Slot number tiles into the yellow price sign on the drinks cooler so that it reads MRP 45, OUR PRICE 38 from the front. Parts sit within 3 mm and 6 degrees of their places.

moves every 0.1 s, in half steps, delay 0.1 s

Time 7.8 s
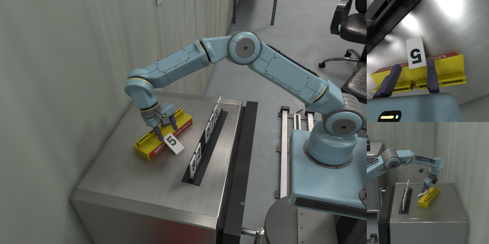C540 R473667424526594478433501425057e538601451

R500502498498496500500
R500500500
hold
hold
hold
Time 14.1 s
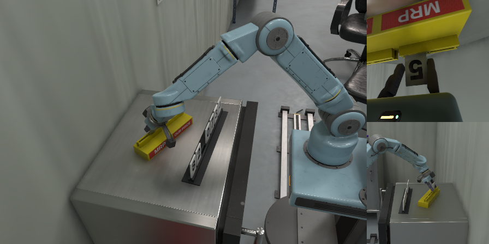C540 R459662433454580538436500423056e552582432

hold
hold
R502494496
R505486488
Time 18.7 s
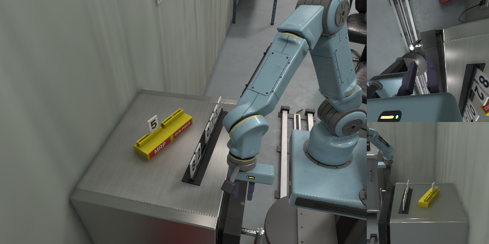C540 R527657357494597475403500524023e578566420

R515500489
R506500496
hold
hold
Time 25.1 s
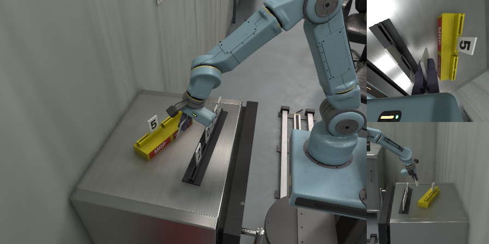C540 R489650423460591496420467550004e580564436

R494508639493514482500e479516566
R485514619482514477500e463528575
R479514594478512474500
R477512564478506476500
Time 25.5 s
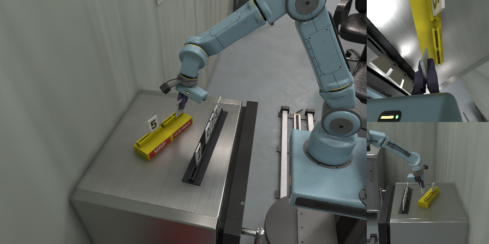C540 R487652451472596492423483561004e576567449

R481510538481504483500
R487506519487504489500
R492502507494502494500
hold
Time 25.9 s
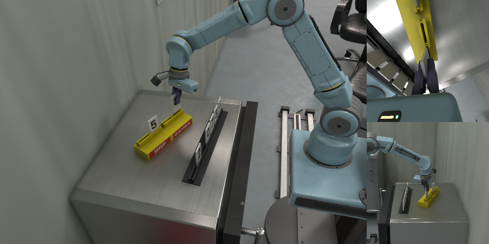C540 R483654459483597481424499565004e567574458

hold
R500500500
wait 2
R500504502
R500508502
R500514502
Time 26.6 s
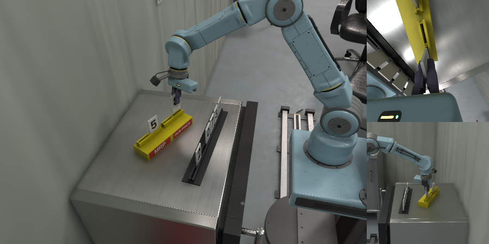C540 R483654459483597480424500565004e567575459

R500516500
R500520500
R502520500
R500520500
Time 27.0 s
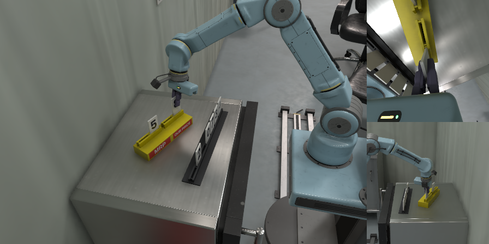C540 R483657459483597480424500565004e566576459

R500516500
R500512500
R500508500
hold
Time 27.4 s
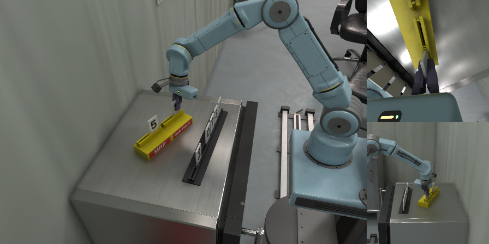C540 R483661459483597480424500565004e565576460

hold
R500504500500500500517
hold
hold
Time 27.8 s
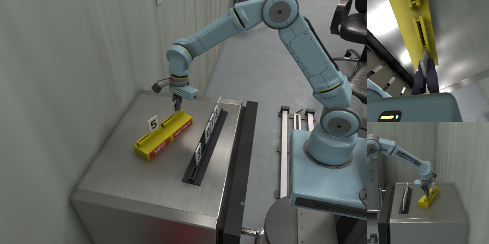C540 R483661459483597480424500565007e565576460

hold
hold
hold
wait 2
R498484502
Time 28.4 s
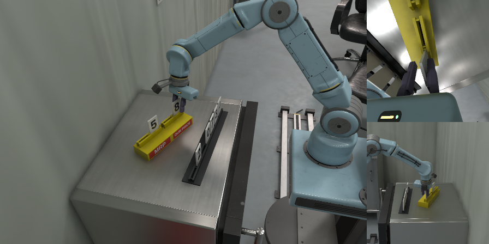C540 R483662459483597480424500565023e564577460

R496466504
R496448502
R500440500
R512454499508498505500
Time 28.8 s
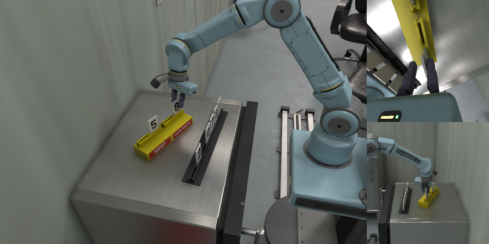C540 R483655460483597480424500565023e566575459

R528478500517494513500
R558502498525486516500
R586516496527478516500
R606526490518472505500
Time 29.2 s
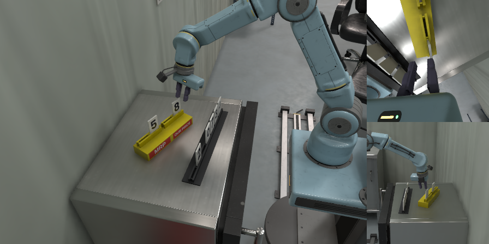C540 R489649459476597490421486559023e576568453

R611530488505470492500e564474493
R595528487492472479500
R573520489486478471500
R543514491486486477500
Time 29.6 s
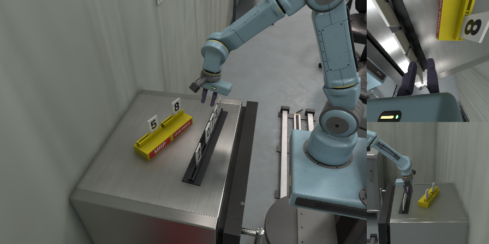C540 R512655457481598491410486541023e589562451

R522508494491492487500
R508502497495498492500
R500500498498500496500
hold
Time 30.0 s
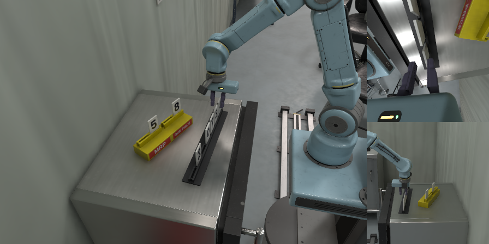C540 R518657455494599484406499534023e589562453

R500500500
hold
hold
R500510502
R500520502500498500500
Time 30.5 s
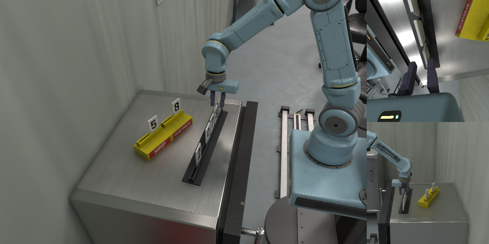C540 R518657455494598484406500534023e588563453

R500532502
R502540500
R504540500
R504534500
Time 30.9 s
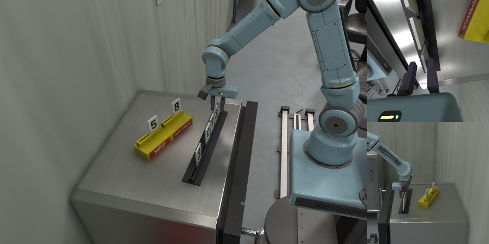C540 R518664456494598483406500534023e585564455

R504522500
R502512500
hold
hold
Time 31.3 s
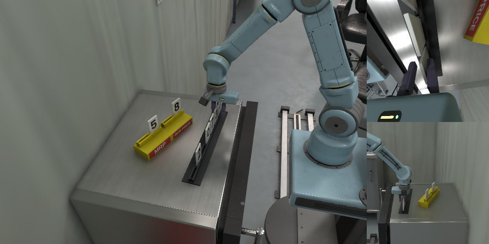C540 R519669456494598484406500534023e583565456

R500500500500500500477
hold
hold
hold
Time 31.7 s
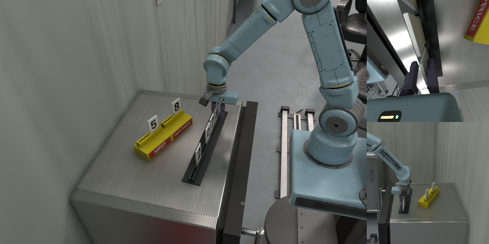C540 R519669456494598484406500534014e583565456

hold
hold
hold
hold
R500476500
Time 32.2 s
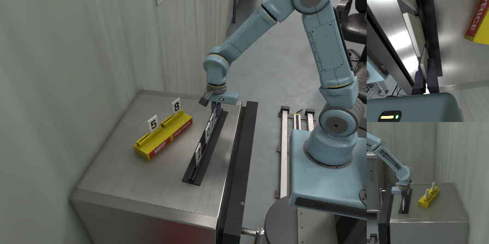C540 R519669456494598484406500534004e583565456

R500446500
R500414500
R496394500
R488392503504504506500
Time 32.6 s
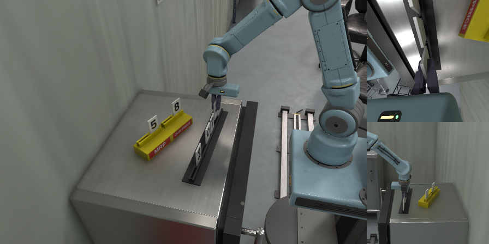C540 R519658456494598484406500534004e589562453

R474400506509508511500
R440426500513514517500
R407454493514522523500
R380486477507526520500e439522515
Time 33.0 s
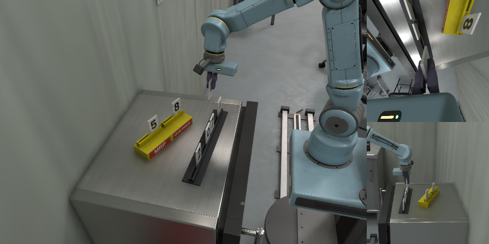C540 R513637456486598490408490539004e595560447

R369508464499526510500
R375530465490524499500
R400540473487522489500
R431546489487518485500
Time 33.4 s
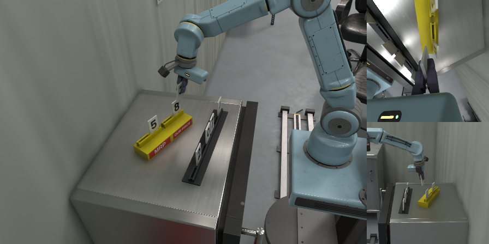C540 R486637450478597494418485556004e576567450

R456550499489512483500
R478548506491506489500
R490544503496502494500
R498536502
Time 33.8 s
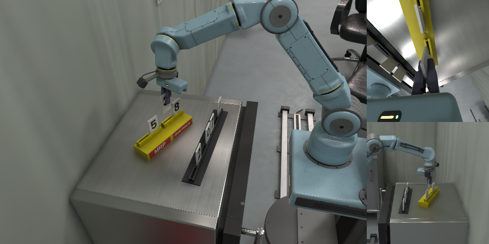C540 R475647449488598487423499564004e561577453

R500528500
R502516500
R500508500
R500504500
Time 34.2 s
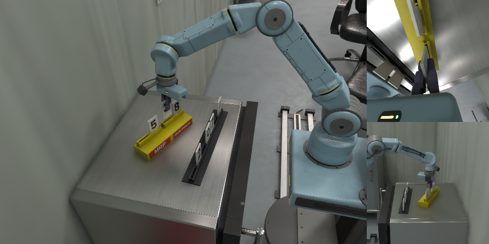C540 R475653449489598487423500564004e559579454

hold
hold
hold
R500504500
R502508500
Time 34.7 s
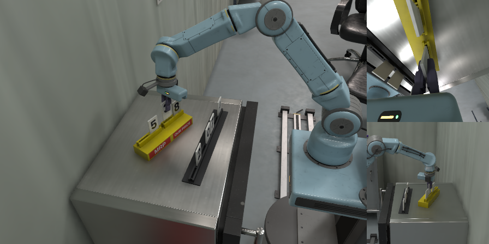C540 R475654449489598487423500564004e559579454

R502512500
R500514500
R498518500
R500520500
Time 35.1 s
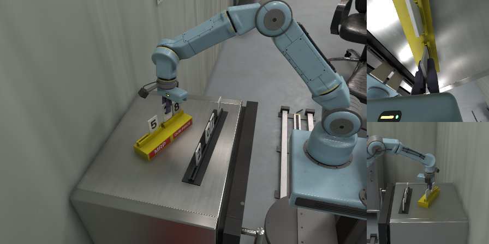C540 R475656449489598487423500564004e558580454

R500518500
R500516500
R500512500
R500508500
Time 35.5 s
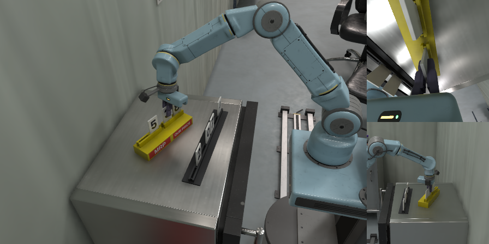C540 R475660449489598487423500564004e557581455

hold
hold
R500502500500500498517
hold
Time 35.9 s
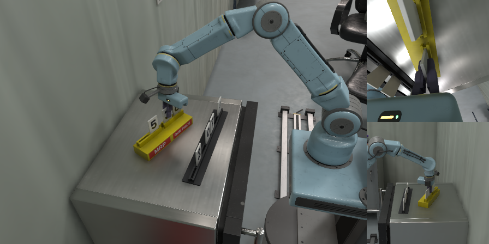C540 R475661449488598487423500564004e557581455

hold
hold
hold
hold
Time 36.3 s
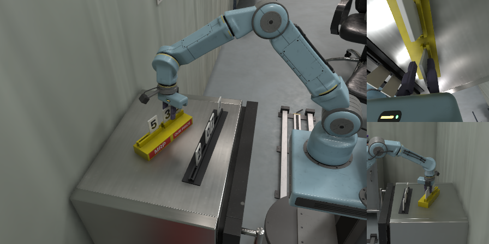C540 R475661449489599487423500564023e556581455

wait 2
R498484502
R496466504
R496448502e512490503
R498440502500500502500
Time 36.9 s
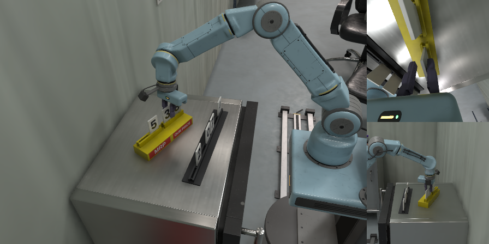C540 R475658450489599487423500564023e557581454

R508454505505500508500
R519476511509498515500
R540488521516494525500
R560494530525490534500
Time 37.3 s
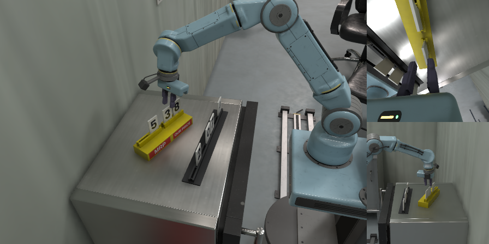C540 R477649451483598490423493564023e563576454

R581496536526486530500
R591500539523482518500
R597512541514480505500
R599520537503480490500
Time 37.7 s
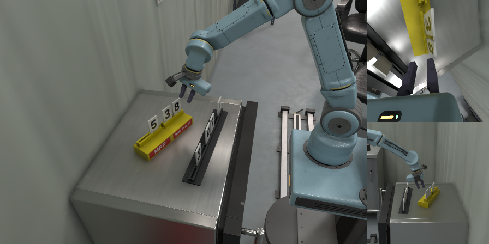C540 R493648459464593504421467552023e584564449

R595530535490480477500
R590532527476478470500
R574528521468480470500
R555522514468484474500
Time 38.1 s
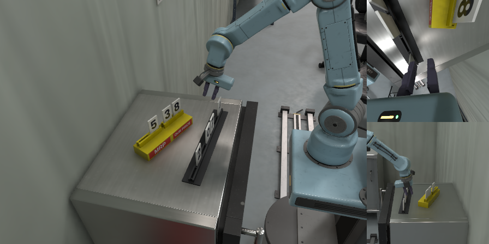C540 R514654466476597494410481540023e593561453

R533514506477490482500
R516508503487496489500
hold
R500500500498498498500
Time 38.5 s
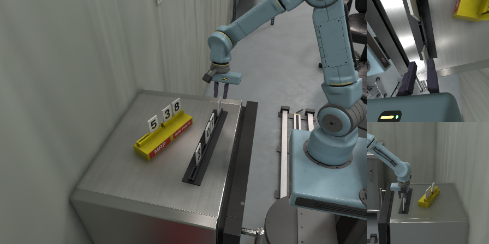C540 R522657468491597476406499534023e592563460

hold
R500500500500500500500
hold
hold
R500510502
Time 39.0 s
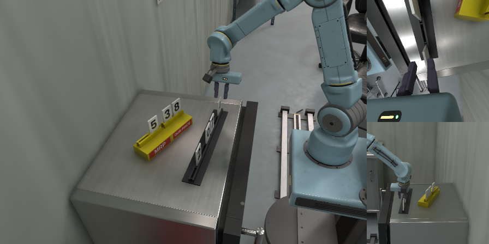C540 R522657468491597476406500534023e592563460

R502520502
R502532500e491510519
R502540500
R502540500
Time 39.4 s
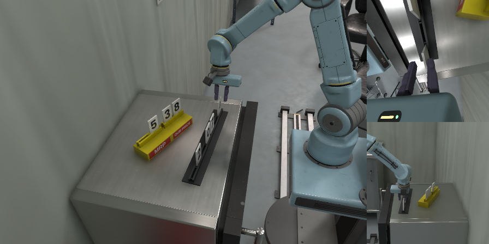C540 R523661468491597476406500534023e590564462

R504532498
R504522498
R502512500
hold
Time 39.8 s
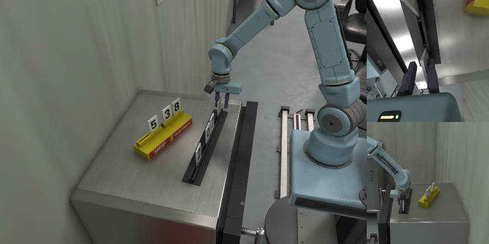C540 R523668468491597476406500534023e588566465

hold
R500500500500500500477
hold
hold
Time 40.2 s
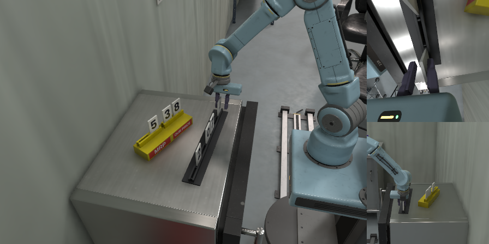C540 R523669468491597476406500534023e588566465

hold
hold
hold
hold
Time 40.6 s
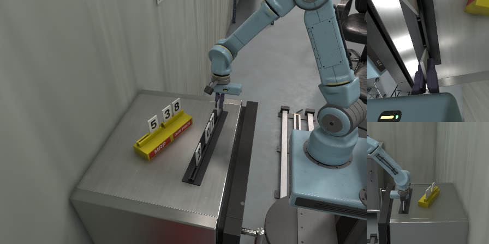C540 R523669468491597476406500534004e588566465

hold
R500476500
R500448500
R500414500
R498394502
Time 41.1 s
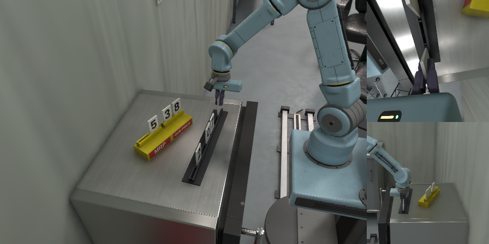C540 R523663468491597476406500534004e590565463

R494388502504502504500
R484396503511506509500
R462412501519510515500
R442432496526512520500
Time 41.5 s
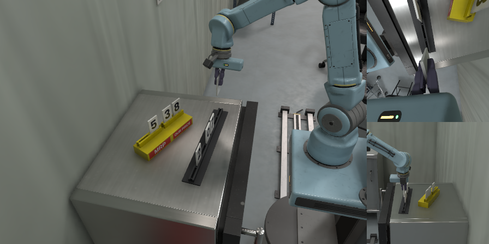C540 R522640468488597480407495535004e599560453

R420452480526514526500
R407464461524516528500
R397480441518516527500
R394492428508514523500
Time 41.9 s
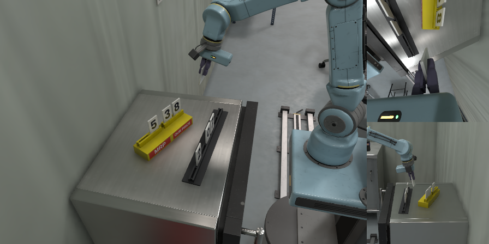C540 R506628464470595500414473542004e598559447

R392498418499512516500e428524507
R393504414490510507500e413532510
R395514412482508497500
R403526411477508490500
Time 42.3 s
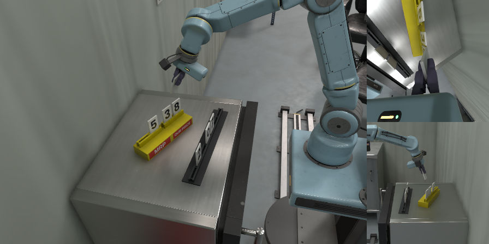C540 R483627447460591504422463550004e583564448

R412538422477508486500
R421546432477508482500
R436548451480506479500
R451548468485506481500
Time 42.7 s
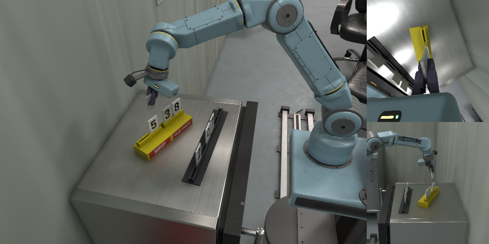C540 R463634430470595490422481560004e559577447

R471548484487506485500
R484548495489504487500
R492544503493502490500
R496544500
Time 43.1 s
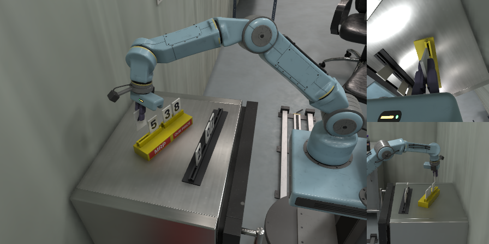C540 R456645426481596481423497564004e546589446

R500536500e493510513
R502526500
R500516502
R500508498
